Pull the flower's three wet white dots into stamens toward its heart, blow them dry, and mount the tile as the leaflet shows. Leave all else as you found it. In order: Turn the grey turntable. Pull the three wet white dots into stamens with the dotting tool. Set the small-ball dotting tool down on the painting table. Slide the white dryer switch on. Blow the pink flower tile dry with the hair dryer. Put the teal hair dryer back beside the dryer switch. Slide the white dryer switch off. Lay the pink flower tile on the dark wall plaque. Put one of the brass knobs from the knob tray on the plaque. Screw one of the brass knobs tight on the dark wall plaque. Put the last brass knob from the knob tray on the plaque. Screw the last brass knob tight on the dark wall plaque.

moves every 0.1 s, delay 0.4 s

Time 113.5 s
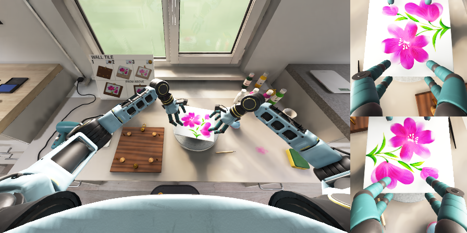C555 R551640330456589510522500598069t519457631i519542631m481543631r481458632e611591257 L506640340543590490478500402070t519543631i519457631m481457631r481543631e429595289 E500555

B494566499
Rm500501501 B493569499
B493572500
Lr500501500 B492573500
B493573499
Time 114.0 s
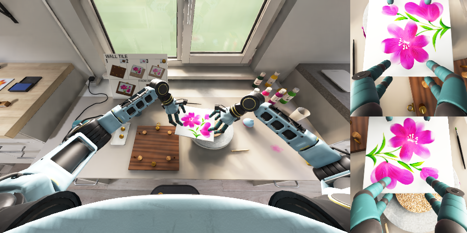C556 R549635331456589509522500598069t519457631i519542631m481542630r481457631e610587258 L504635341543590490478500402070t519543631i519457631m481457631r481543631e427590290 E500555

Lm500497500 B493571499
Rr500499500 B493567499
Rm500502501 B494562500
B495556500
R491499500 B495550499
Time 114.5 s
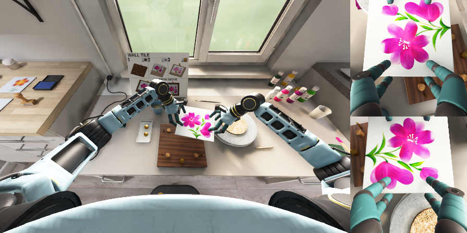C555 R547634332457590510522500597069t519457631i519542631m481542631r481457631e608585259 L502634342543590490478500403070t519543631i519457631m481457631r481543631e426589293 E500555

Lr500501500 B495542499
Rr500498500 B497532500
B498522500
B499512500
Rm500501500
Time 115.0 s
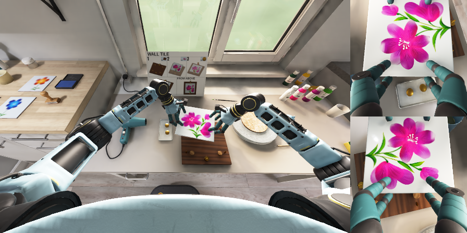C555 R552639331457590510522500598069t519457631i519542631m481543631r481457631e613590258 L507639341544589490478500402070t519543631i519457631m481457631r481543631e431594290 E500555

Lr500501501
hold
hold
hold
R493500497501499503500r500497501 L513499492500499497500
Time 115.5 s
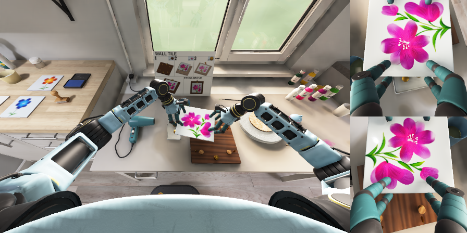C555 R551633330457590510522500598069t519457631i519542631m481543631r481457631e613584258 L507633340543589490478500402070t519543631i519457631m481457631r481543631e430588290 E500555

R500502495501497503500 L519501487500497497500m500498501r500502501
R509505491501495503500 L527504479500495497500
R516506488501493502500 L534506473500493497500
R523509484500491502500 L540509466499491497500
R527510481500490502500m500501500r500497500 L545510462500490497500
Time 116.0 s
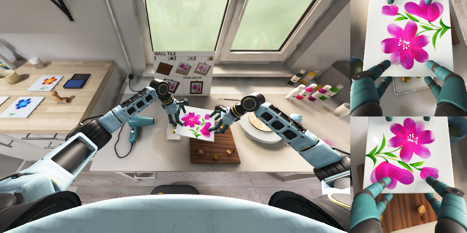C555 R551633330457590510522500598069t519457631i519542631m481543631r481457631e612584257 L506633340543590490478500402070t519543631i519457631m481457631r481543631e429588290 E500555

R529512481500489503500 L547510461500489497500
R527512481500490503500 L546510462500490497500m500496500
R520514484500492503500 L539512469500492496500r500500499
R512515486500495502500 L532513476500495496500r500499500
R504516489 L524514484m500496499
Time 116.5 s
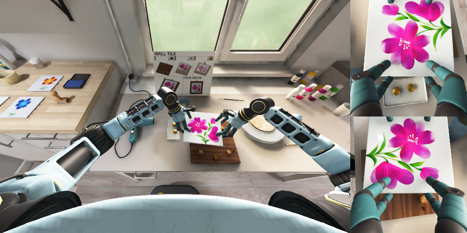C555 R563635325456590505511500599069t519457631i519542631m481543631r481457631e619578252 L518635330544590495489500401070t519543631i519457631m481458632r481544632e433591286 E500555

R499514491 L519511489
R495510494 L515507493
Lm500496500
hold
Rm500500501
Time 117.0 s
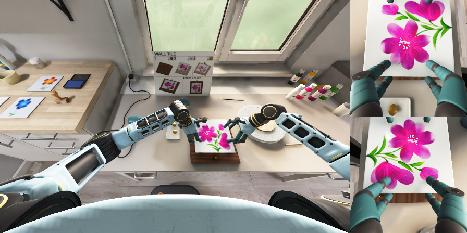C555 R575641319455589500501500600069t519457631i519542631m481543631r481457631e622574247 L530642319544590499499500400070t519543631i519457631m481457631r481543631e438596282 E500555

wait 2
R489500498 L509498497500499497500
R489502497500499503500 L508500496
R488504497 L508502496
R488506497 L508503496
R489507498r500496501 L509504497501499497500
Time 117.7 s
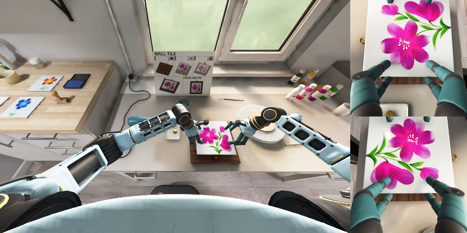C555 R577644318455590500501500600069t519457631i519542631m481543631r481457631e622574246 L531644318545590499499500400070t519543631i519457631m481457631r481543631e440597281 E500555

R489507498 L509504497m500496501
R489507498 L509504497
R489507498 L509504497
R489507498r500497500 L509505498r500501501
R489507498 L509505498m500497500
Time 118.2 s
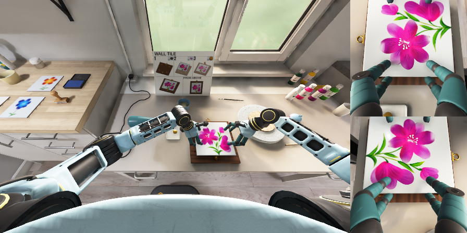C555 R577646317455589500500500600069t519457631i519542631m481543631r481457631e622575246 L531646318545590499499500400070t519543631i519457631m481457631r481543631e440598280 E500555

R488506498 L509503498
hold
hold
Rr500497500
hold
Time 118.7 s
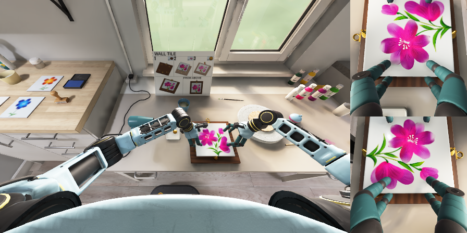C555 R577649317455589500500500600069t519457631i519542631m481543631r481457631e621577246 L531649318545590500500500400070t519543631i519457631m481457631r481543631e440599279 E500555

R499499499500500500500 L499499499500500500500
hold
Lr500501500
Rr500497499
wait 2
R500500499t500509500i500491500m500492500r500509500 L498500499t500490500i500510500m500508500r500492500
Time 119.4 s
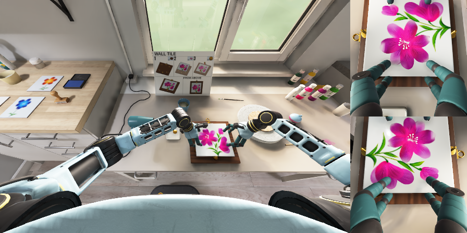C555 R577649318456590500500500600069t519457631i519542631m481543631r481456631e620577247 L531649318544590500499500400070t519543631i519457631m481456631r481543632e440598280 E500555

R502499499t500512500i500489500m500489500r500513501 L496500499t500487500i500512500m500511500r500489500
R505498499t500512500i500489500m500489500r500513501 L493499499t500488500i500512500m500511500r500489500
R508496499t500511500i500488500m500489500r500512500 L490497500t500488500i500512500m500511500r500488500
R508492499t500505500i500495500m500494500r500506500 L489492499t500495500i500510500m500512500r500489500
R506487499500499499500t500505500i500494500m500494500r500506500 L488487500t500495500i500505500m500507500r500494500
R499484500500495495500t500502499i500497499m500497499r500503499 L488480499i500504500m500506499r500495499
R492483501501488489500t500507499i500490498m500490498r500509498 L485474499t500497500i500504499m500504499r500496499
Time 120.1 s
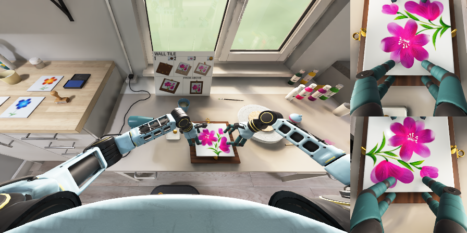C555 R578649318455589500500500600049t519468631i519533631m481535632r481465631e621577247 L530649318544590500500500400048t519531631i519467631m481464632r481535632e439599279 E500555

R483480502503474481500t500502499i500496499m500496499r500504499 L478466498t500494498i500510497m500510497r500490497
R475475503506461475500t500505499i500492498m500492498r500508498 L469460497t500498499i500503499m500503499r500497499
R463471505511448472500t500497501i500503501m500502501r500498501 L456463492t500501501i500498501m500500501r500501501
R453472507514440474500t500497501 L445472487500500501500t500503501
R442479509513435482500 L438484482m500498501
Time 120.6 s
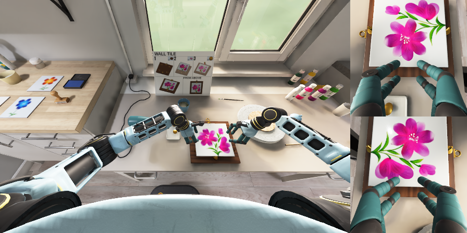C555 R580645318459591498495500600032t519476631i519524631m481526631r481475631e621575247 L526643318545590500500500400031t519524631i519476631m481475631r481524631e434598280 E500555

R434488510509433491500 L435492480499500502500
R430494510504432497500 L433496479e443485472
R429498510501432499500 L433497479499500502500
R429499510500432500500 L434497479
R429499510500432500500 L437498479499501502500
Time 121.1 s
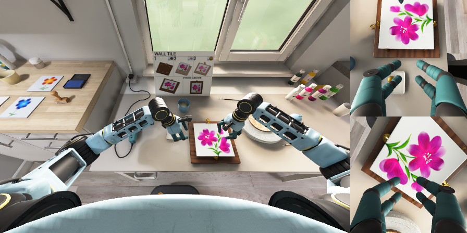C555 R566635320496600497431499572032t519476631i519523631m481524631r481476631e614580260 L508630314544590501500501400029t519523631i519477631m481477631r481522631e418595276 E500555

R429499510501432501500 L448498482499501502500
R430499510501432501500 L461499486
R432502510501433501500 L477499492
R434506510500434501500
R439514509500438501500
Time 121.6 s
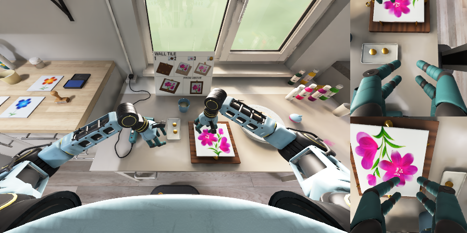C555 R535636325500600499402500482033t519475631i519524631m481524631r481475631e595587279 L479630307543590501500501400030t519523631i519477631m481477631r481523631e393589264 E500555

R446520508500445501500
R458522506501458501500
R469519504501471502500
R483512501501485502500
R492506500
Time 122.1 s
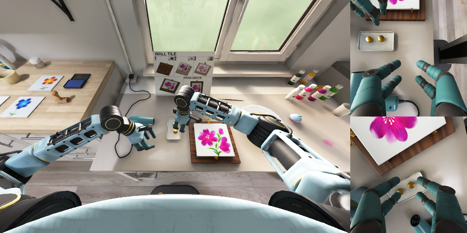C555 R507637330501600499458499409033t519475631i519524631m481524631r481475631e572584292 L469630304542591500499500400030t519523631i519477631m481477631r481523631e385583257 E500555

R499502499501499501500
hold
hold
hold
hold
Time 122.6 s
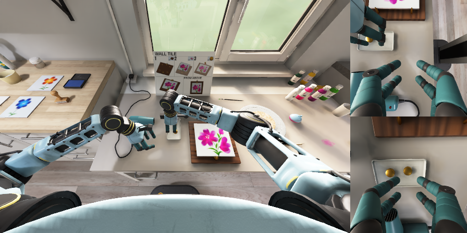C555 R494644332501600499499499400033t519475631i519524631m481524631r481475631e560583294 L469630304542591500499500400030t519523631i519477631m481477631r481523631e386583258 E500555

L502500499
R502499500
hold
hold
R501500499
hold
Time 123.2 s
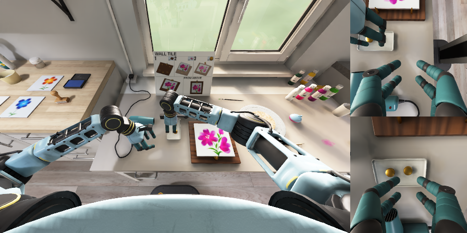C555 R494645332500600500499500400033t519475631i519524631m481524631r481475631e560583294 L469630304542591500499500400030t519523631i519477631m481477631r481523631e385583258 E500555

hold
R503509499
R504518499
R505527499
R505528499500499500500
R504525499
R502519499
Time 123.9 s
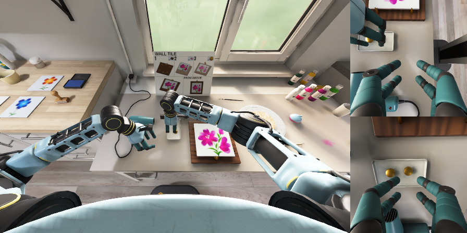C555 R494645332500600500499500400033t519475631i519524631m481524631r481475631e560584294 L469630304542591500499500400030t519523631i519477631m481477631r481523631e385583258 E500555

R501511499
R501505499
hold
hold
Rt500505500i500495500m500494500r500505500
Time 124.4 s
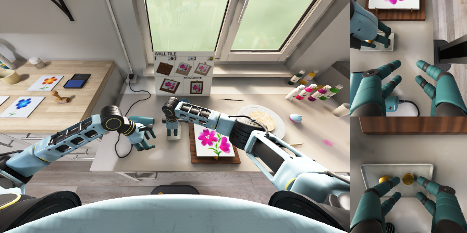C555 R496656332501600499500499400033t519475631i519524631m481524631r481475631e559587292 L469630304542591500499500400030t519523631i519477631m481477631r481523631e385583258 E500555

R501499499
R501491499t500505500i500495500r500505500
R501481500t500505500i500495500m500495500r500505500
R501466500t500504499i500494498m500494498r500506498
R503456500500499500500t500511496i500484494m500484494r500516494
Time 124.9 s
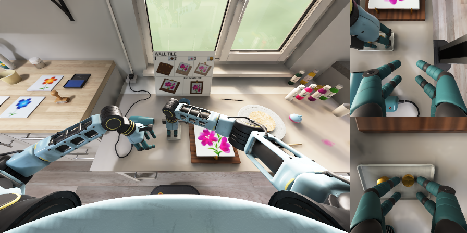C555 R496657332500600500500500400031t519476631i519524631m481524631r481476631e559587292 L469630304542591500499500400030t519523631i519477631m481477631r481523631e385583258 E500555

R512452501500496500500t500501500i500499500m500499500r500501500
R524455504500494500500t500503499i500496499m500496499r500504499 L503500499
R540467506500492500500t500496502i500506503m500507503r500494503 L510501502
R552481509499492500500m500505502e543487498 L521503505500500499500
R561492511499492500500 L536506509500500497500
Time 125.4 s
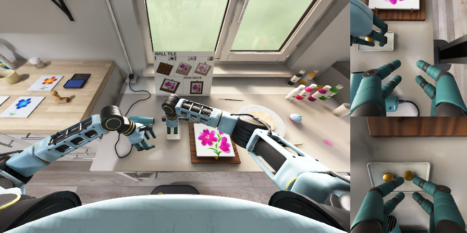C555 R496648332500600500500500400012t519486630i519513629m481513630r481486629e561585293 L469630304542591500499500400030t519523631i519477631m481477631r481523631e385583258 E500555

R564497512499491500500 L549509513500500495500
R565499512500491500500 L558511515500500495500
R565500511500491500500i500501500 L562511516501500494500
R563500511500492500500 L564511516501499494500
R559500510499492499500 L564511516501499494500
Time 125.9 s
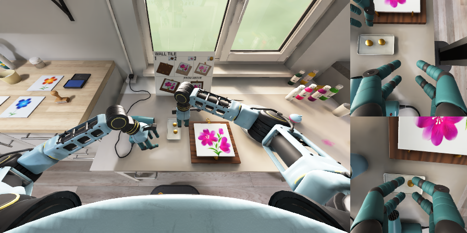C555 R511636335500600500510500400014t519485631i519515631m481515631r481485631e576579294 L475631305543590499499500400030t519523631i519477631m481477631r481523631e390587261 E500555

R548500509500493499500 L564511517501499494500
R535500506500495499500 L562512517501500494500
R520499503 L556517514501500495500
R509499501 L548522510501500496500
L536528505
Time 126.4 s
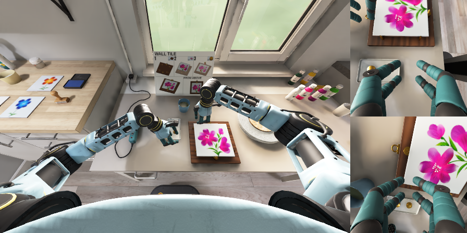C555 R537636340499600500522500403015t519484631i519516631m481516631r481484631e593576287 L500636312550587499499499400030t519523631i519477631m481477631r481523631e408598271 E500555

L525530502
L514526500
L507520500501499499500
L502514499
L500511499
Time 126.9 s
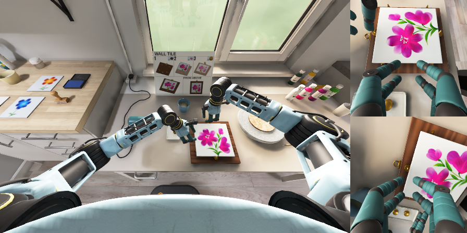C555 R548634341500600500527500404015t519484631i519516631m481516631r481484631e599573284 L524642317555584499499499400030t519523631i519477631m481477631r481523631e430600275 E500555

L499506499
Le499499502
hold
R500500500 Lr500501500
hold
